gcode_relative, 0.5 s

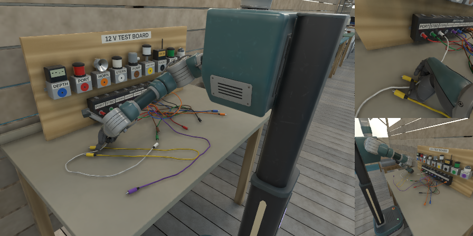R 538 154 19, 33 31 -89, 68 -73 -1, 12, tips 17 28 107, 17 65 108, 6 44 74, -10 41 66, -21 39 60. Base. Camera -169 575 557, 53 -71 -46, -78 -62 5

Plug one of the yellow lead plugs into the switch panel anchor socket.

G91 G1 X5.8 Y5.4 Z3.0 A0.0 B0.0 C0.0 S11.8
M100 (index) 0.2 0.7 0.9
